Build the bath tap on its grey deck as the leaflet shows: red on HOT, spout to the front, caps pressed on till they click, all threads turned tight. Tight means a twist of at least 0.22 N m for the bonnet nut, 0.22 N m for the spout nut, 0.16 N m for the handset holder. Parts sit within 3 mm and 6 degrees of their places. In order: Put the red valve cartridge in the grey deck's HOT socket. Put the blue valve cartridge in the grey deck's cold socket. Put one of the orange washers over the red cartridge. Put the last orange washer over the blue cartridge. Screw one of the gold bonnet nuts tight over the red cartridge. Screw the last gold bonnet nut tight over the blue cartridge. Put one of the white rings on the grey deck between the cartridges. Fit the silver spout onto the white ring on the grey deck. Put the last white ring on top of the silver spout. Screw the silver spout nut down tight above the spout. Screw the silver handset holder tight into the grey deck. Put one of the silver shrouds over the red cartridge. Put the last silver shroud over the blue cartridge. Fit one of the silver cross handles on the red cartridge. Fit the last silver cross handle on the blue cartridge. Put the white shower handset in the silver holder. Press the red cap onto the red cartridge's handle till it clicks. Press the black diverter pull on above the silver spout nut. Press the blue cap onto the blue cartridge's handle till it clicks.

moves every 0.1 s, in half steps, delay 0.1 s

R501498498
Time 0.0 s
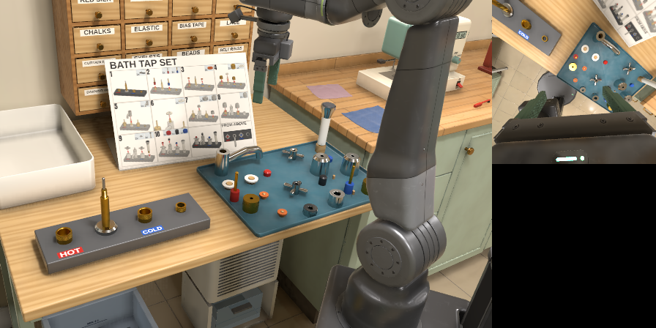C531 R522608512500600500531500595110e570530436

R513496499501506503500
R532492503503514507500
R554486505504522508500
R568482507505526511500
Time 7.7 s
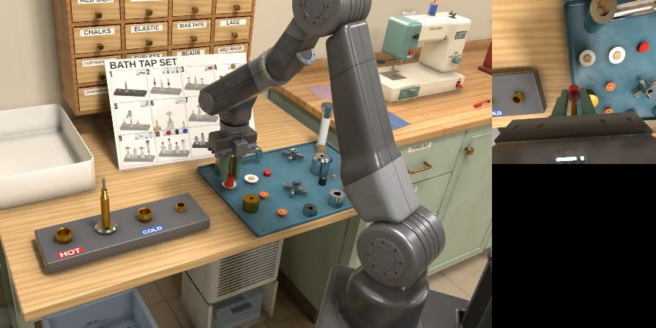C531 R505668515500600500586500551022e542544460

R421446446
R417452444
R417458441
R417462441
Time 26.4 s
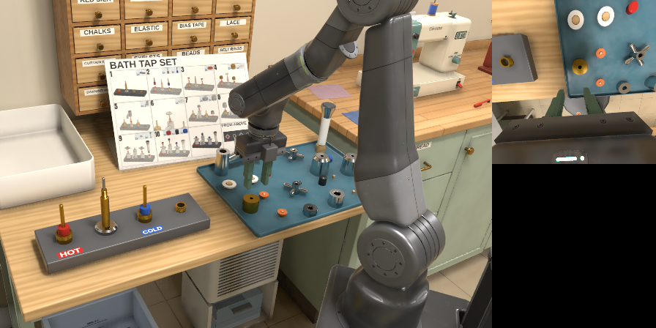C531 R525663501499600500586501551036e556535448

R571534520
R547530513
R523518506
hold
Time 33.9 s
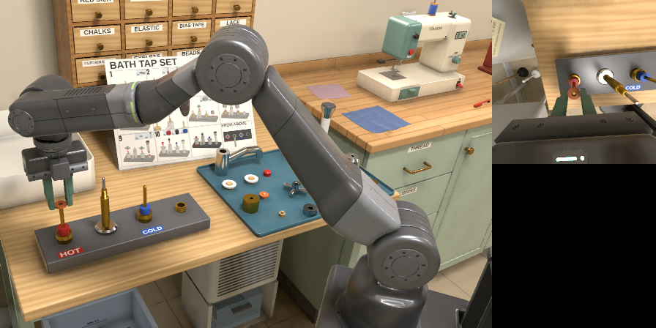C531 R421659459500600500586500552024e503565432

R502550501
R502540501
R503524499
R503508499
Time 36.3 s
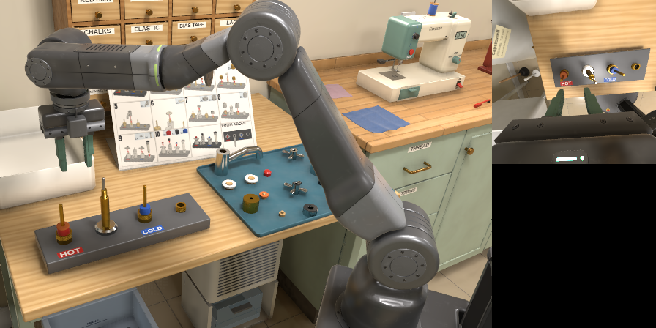C531 R431635465499600500587500550038e516553434

R591506552499504497500
R588522552500504500500
R589530551500504500500
R589532551500504500500
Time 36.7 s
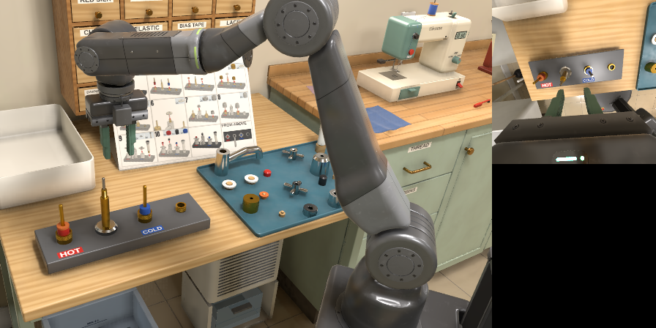C531 R450635477500600500588500547038e528545438

R588532552501504498500
R586532551501504498500
R587532550500504500500
R587532550502504501500
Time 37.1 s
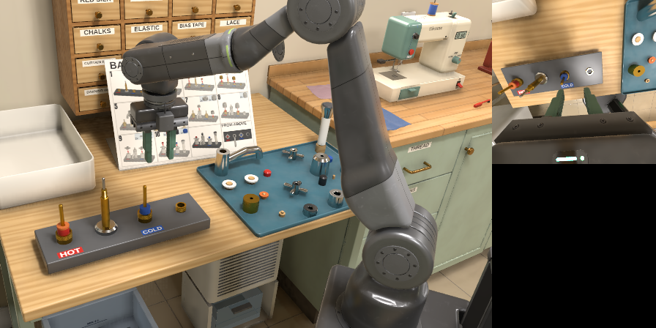C531 R467642487500600500589500545038e537541442

R587532550503504499500
R587534550501504498500
R587534550500504500500
R587532550500504500500
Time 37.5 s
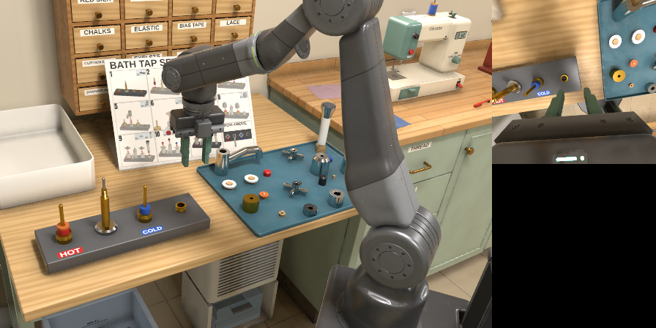C531 R486649498500600500591500542038e543539447

R588532548501504498500
R587534550501504498500
R586534548500504500500
R586536548500504500500
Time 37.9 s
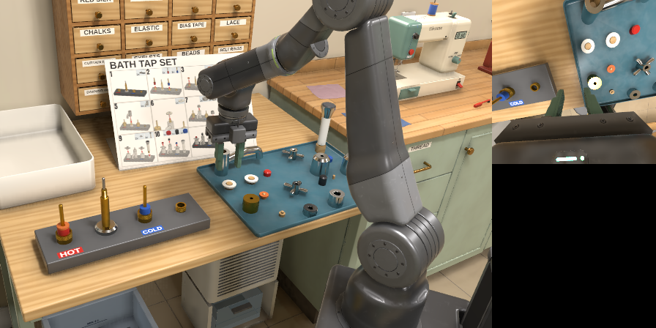C531 R508658511500600500592500539038e548539453

R584538547501504498500
R579540544501504498500
R560536533
R539532521503502499500
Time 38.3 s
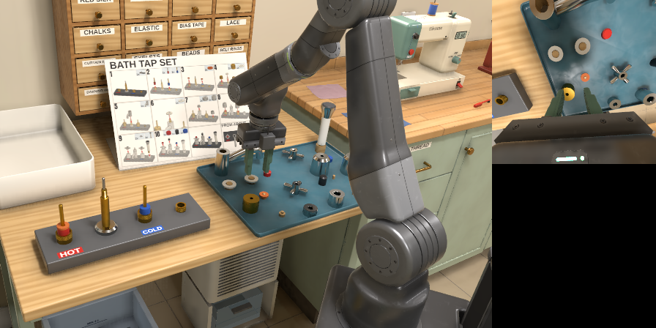C531 R526667522500600499593501536038e551542463

R519518508
hold
hold
hold
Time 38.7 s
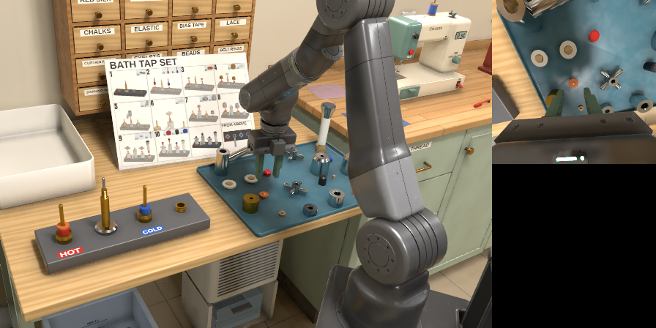C531 R531671525500600500593500536038e552543466

hold
hold
R499498497
R498500496
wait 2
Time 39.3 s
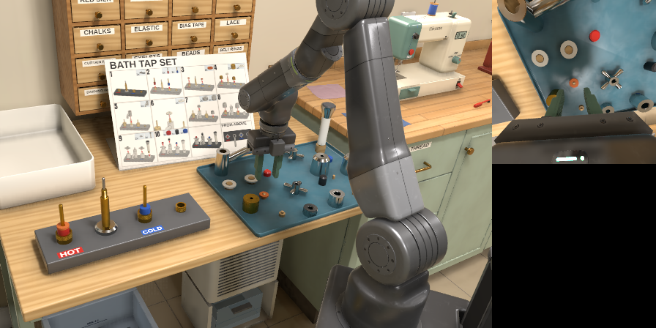C531 R531672524500600500593500536038e552543466

R501498498
hold
R501508498
R501526498
R501542498
R501550498
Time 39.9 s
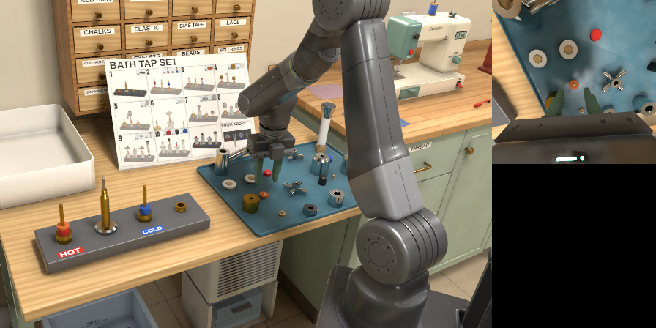C531 R531676524500600500593500536038e550545468

R499548497
R499536497500500500500
R501520498
R502508497
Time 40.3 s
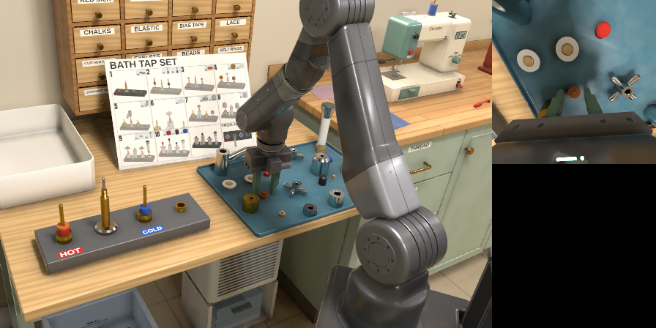C531 R530684524500600500593500536038e546549474

hold
hold
R500498500500500500462
hold
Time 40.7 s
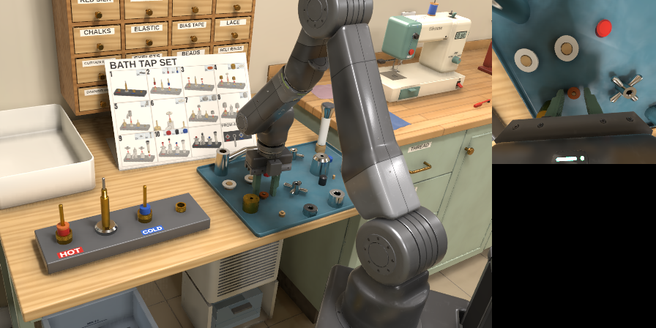C531 R531686524500600500593500536038e546550475

R501498498
hold
hold
hold
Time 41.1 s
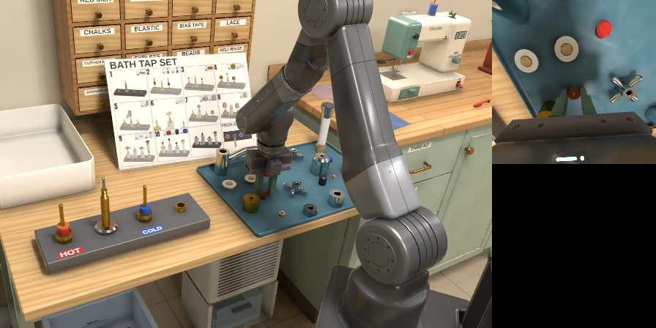C531 R531686524500600500593500536023e546550475

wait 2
R498470496
R491442492
R471426478500498500500
R449424468500496500500
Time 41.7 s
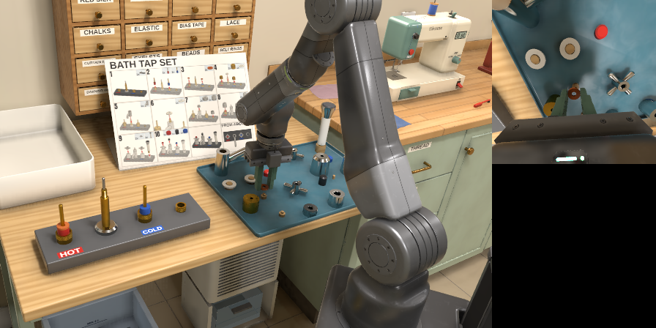C531 R529677523500600500593500536023e548547471

R432434458500494500500
R422448452500494500500
R415458447499494502500
R413466446499494502500
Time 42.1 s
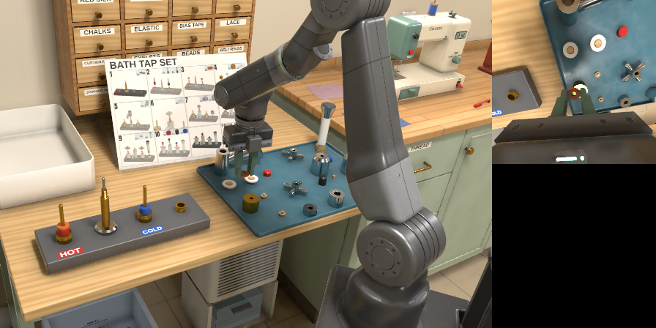C531 R513664514501600500592499540023e548541458

R411470446500494500500
R410474444500494500500
R410476444499494502500
R412478445499494502500
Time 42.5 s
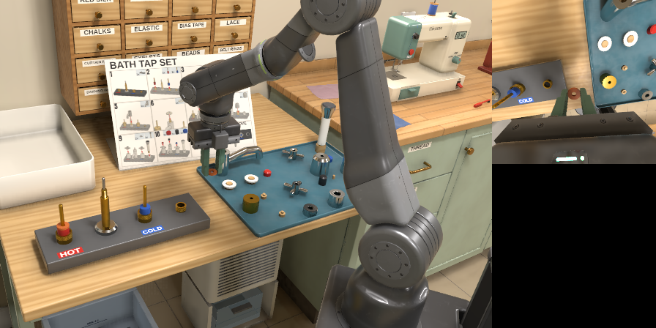C531 R493658502501600501590499544023e543540450

R411478446499492502500
R411478446499492502500
R412482445499494502500
R415488447500494500500
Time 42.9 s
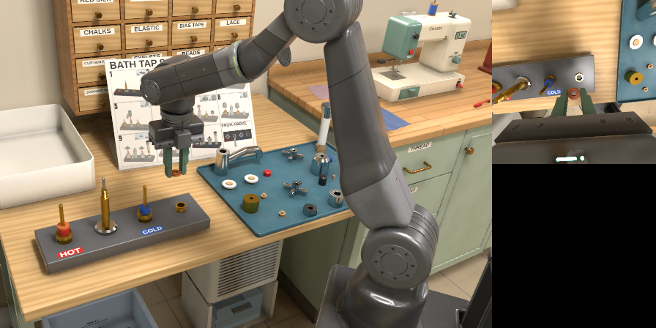C531 R473653490500600500587500549023e536542445

R434498458
R457506471499498502500
R480504487499498502500
hold
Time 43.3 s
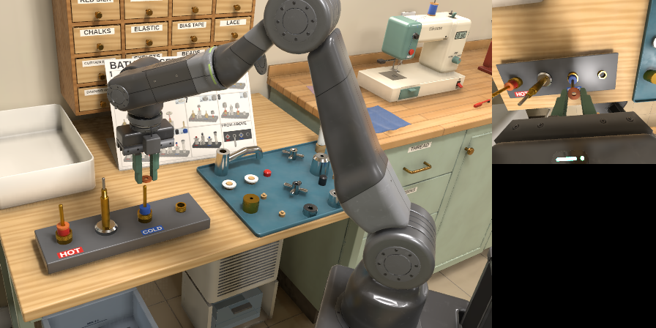C531 R460653482500600500586500551023e528546442

hold
R503500499
hold
hold
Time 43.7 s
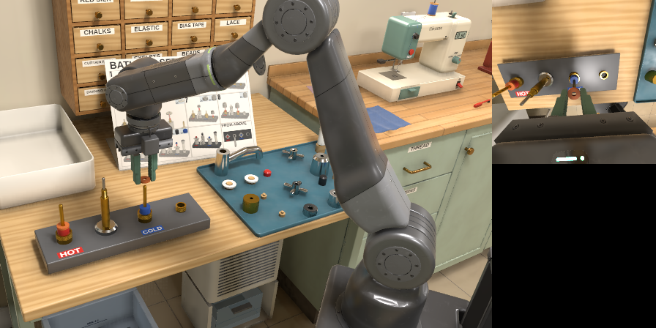C531 R460654482500600500586500551023e527546441

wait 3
R503512502
R503528502
R503538499
R501544498
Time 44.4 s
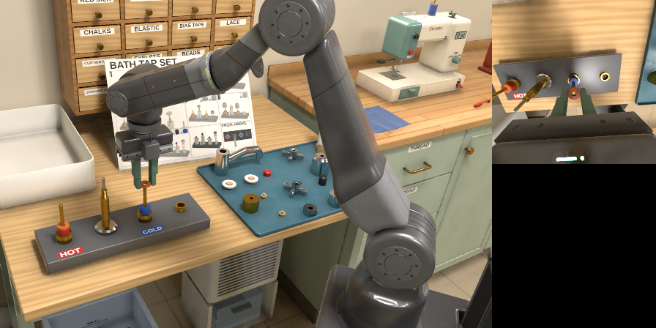C531 R460657483500600500586500551023e526547442

R501550498
R501550498
R501538498
R503524499
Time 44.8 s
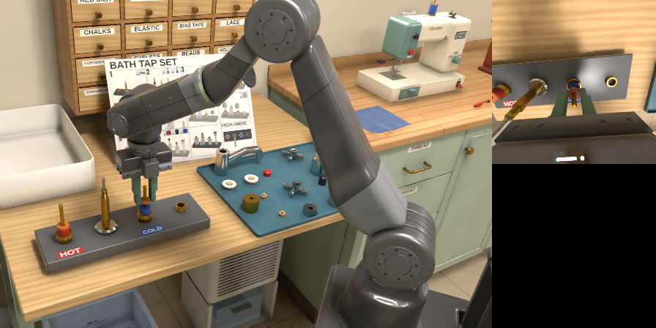C531 R460669482500600500586500551023e521551444

R503510499
hold
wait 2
R501498498500500500515
hold
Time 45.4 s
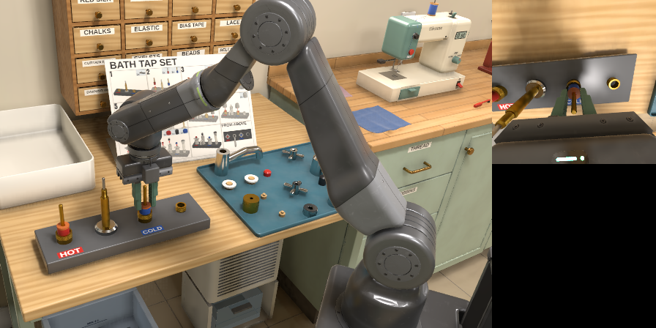C531 R460671482500600500586500551023e519552444

hold
hold
hold
hold
R502472501
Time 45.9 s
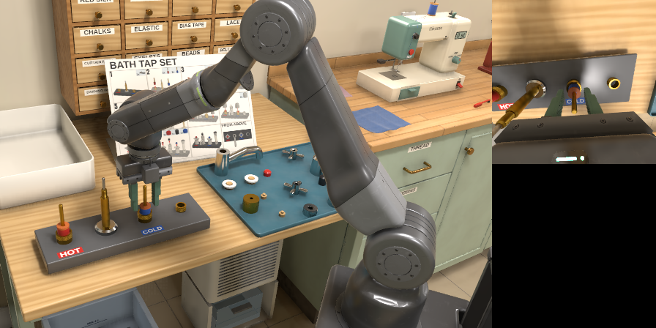C531 R460671482500600500586500551038e519552444

R503444499
R511418502
R519408508
R543418519
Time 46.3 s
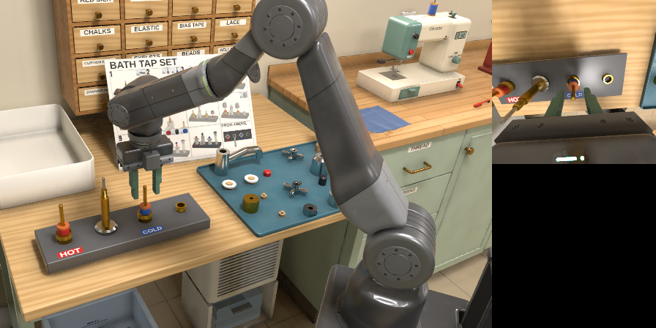C531 R460663482500600500586500551038e525548443

R567440529500500500516
R583474537
R591504540
R593524541
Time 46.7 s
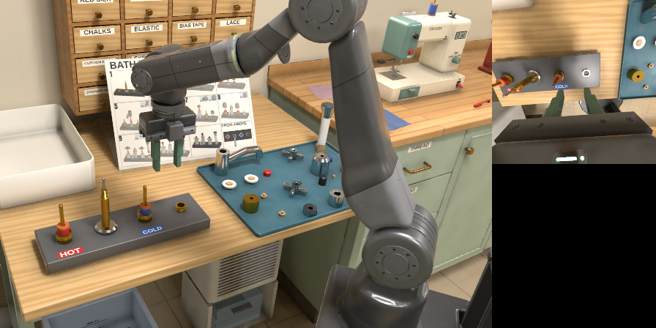C531 R471647488500600500586500551038e538541442

R591534540
R590538539
R588540538
R588540538
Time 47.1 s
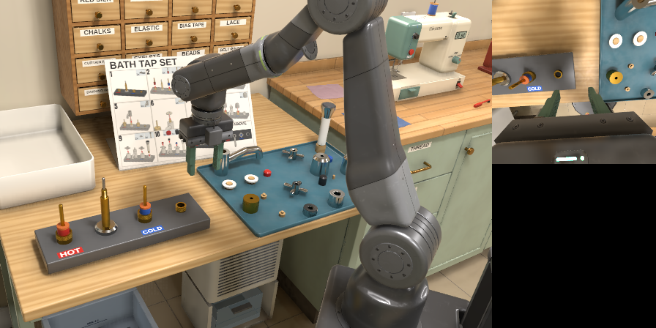C531 R494654498500600500586500551054e545539446

R588542538
R585544538
R580546535
R560542526
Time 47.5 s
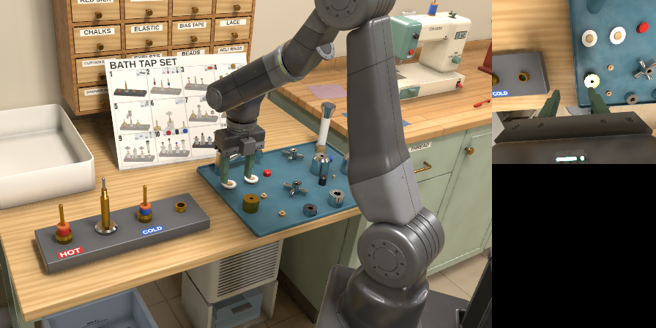C531 R513664507500600499586501551054e549539453

R536534515
R517518504
R506504499
hold
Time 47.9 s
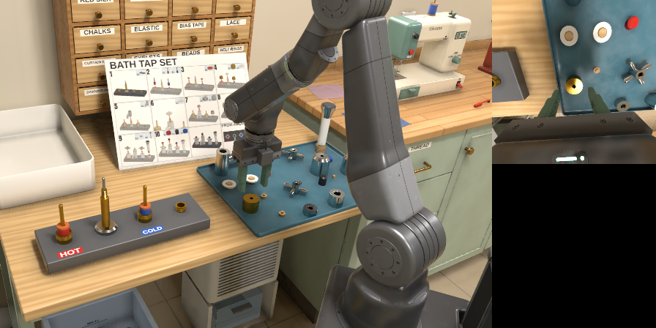C531 R522672511500600500586500551054e548541459

hold
hold
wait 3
R499514497
R499532497
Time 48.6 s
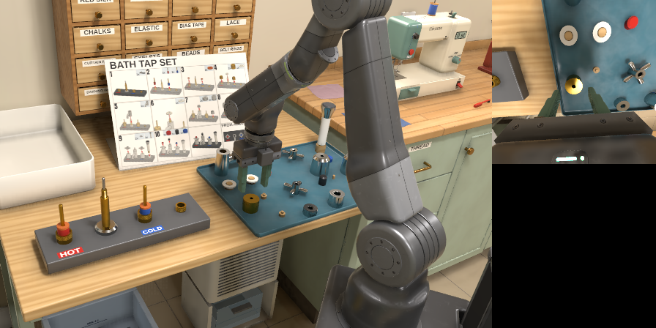C531 R522671511500600500586500551054e548541459

R501542498
R501542498
R501534498
R501522498
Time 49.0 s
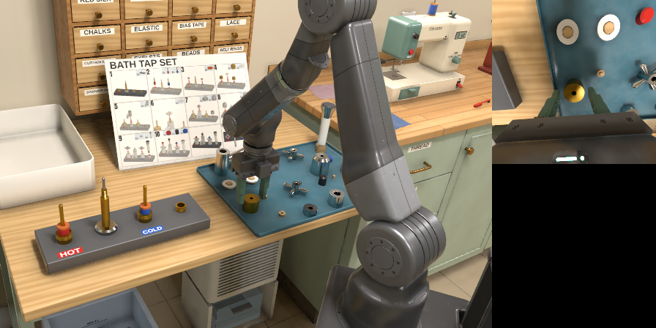C531 R522680511500600500586500551054e544545463

R501510498
R501502498
hold
R501498498500500500460
R501498498500500500460
R501500498500500500460
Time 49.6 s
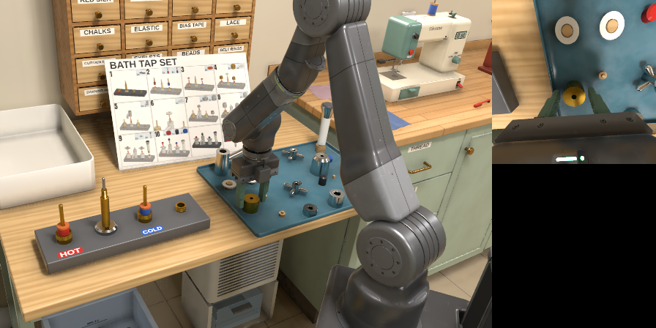C531 R522683511500600500586500551054e542547465

hold
R501498498500500500460
R501498498502500501490
R499498497502500501490
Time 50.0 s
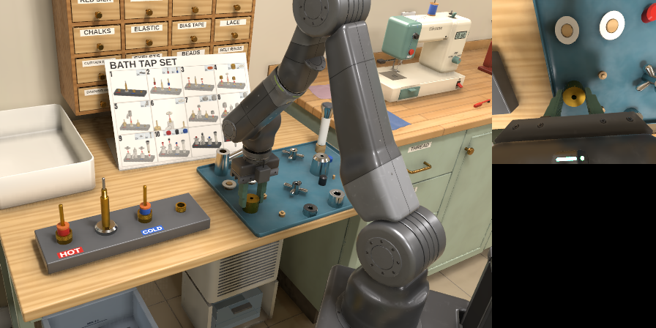C531 R522683511500600500586500551040e542547465

R499498497500500500490
R501498498
hold
hold
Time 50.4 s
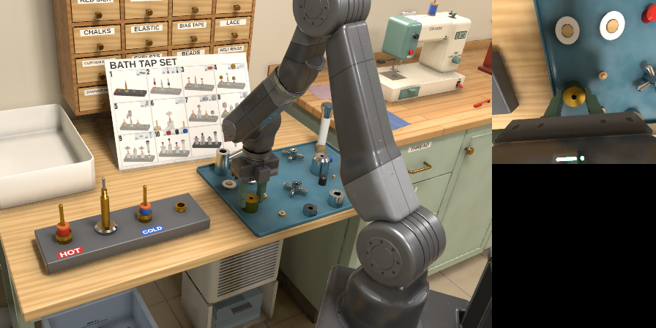C531 R521683511500600500586500551040e542547465

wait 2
R499472497
R492444494500498500500
R471428483500488500500
R447426471500480500500
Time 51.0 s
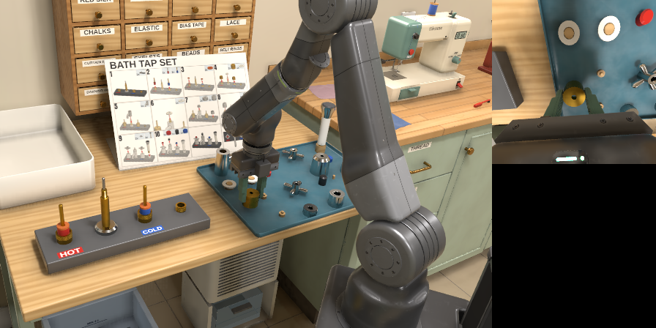C531 R521677510500600500585500552040e545544462

R431434463500476500500
R423444457500472500500
R417450455500470500500
R415454454499470502500
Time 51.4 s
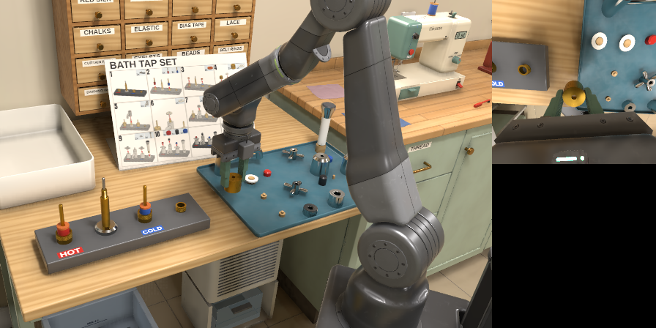C531 R507663503500600500575499566040e546539451

R415458454499470502500
R415460454499468502500
R415462454500468500500
R415462454500470500500
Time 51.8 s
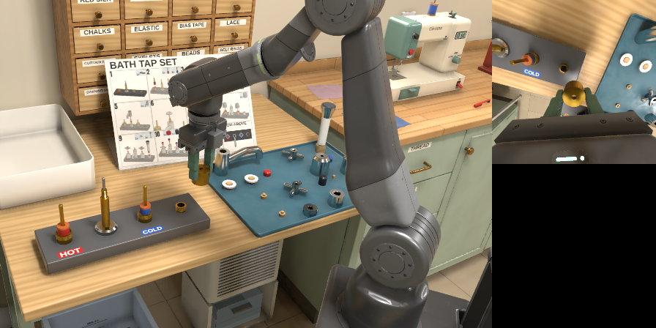C531 R487654493500600500557500582040e543539444

R413462453499470502500
R412462455499468502500
R415462454500468500500
R415460454500468500500
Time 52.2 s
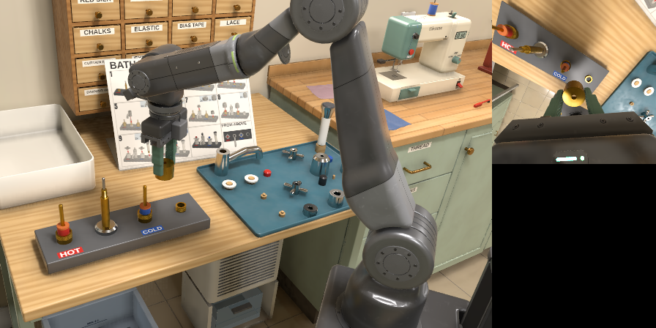C531 R468645483500600500536500593040e536541440

R415460454499468502500
R415462454499470502500
R413466453499470502500
R411472454500468500500
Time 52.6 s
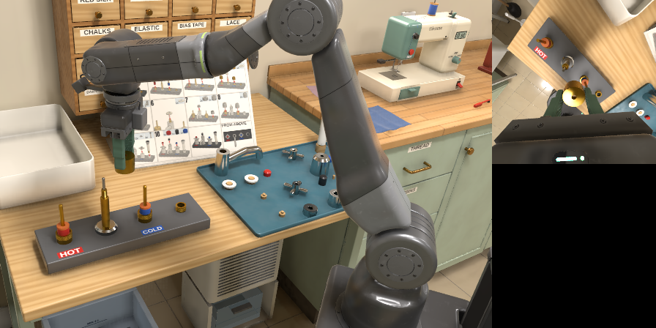C531 R449637473500600500512500599040e527545436

R411488454500466500500
R415508454499468502500
R429540462499474502500
R449564472501482503500
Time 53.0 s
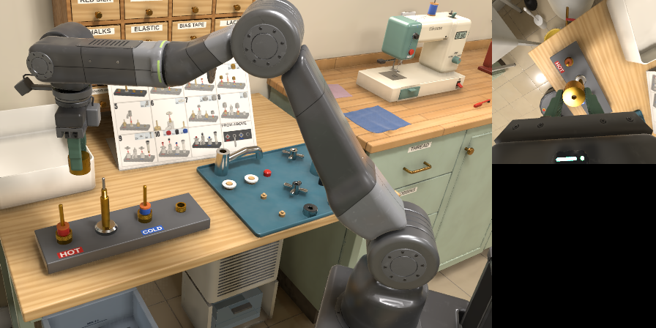C531 R431634464501600500490500600040e514555433

R473566486501490503500
R493550496
R501526498
R503506499500500500500
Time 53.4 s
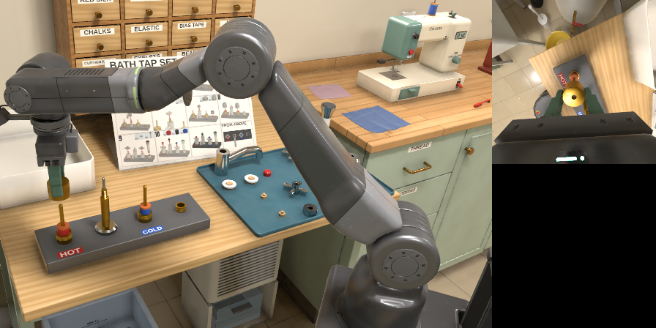C531 R421648459500600500478500598040e506562432

hold
hold
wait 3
R503500502
hold
